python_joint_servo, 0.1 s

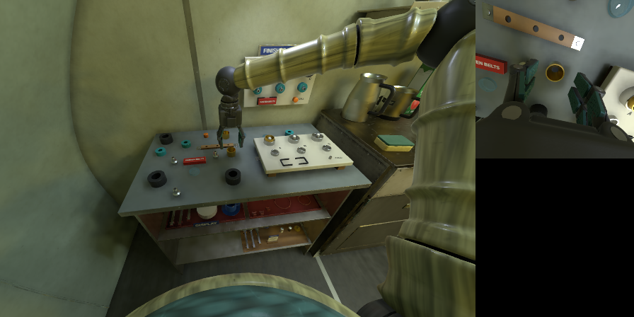R joints 133 29 55 108 -57 -72 61, 676 -59 68, 0 0 -100, 0 -100 0, 67. Torso joints 399. Base. Head -8 40. Camera 134 -12 437, 76 -11 -64, -14 -99 0
arm.servo_j([2.321, 0.512, 0.968, 1.878, -0.986, -1.250, 1.065])
arm.gripper.move(0.067)
torso.move(0.399)
base.move(0.000, 0.000, 0.000)
head.move(-0.138, 0.700)

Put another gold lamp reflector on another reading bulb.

arm.servo_j([2.311, 0.508, 0.954, 1.885, -0.998, -1.228, 1.071])
arm.gripper.move(0.054)
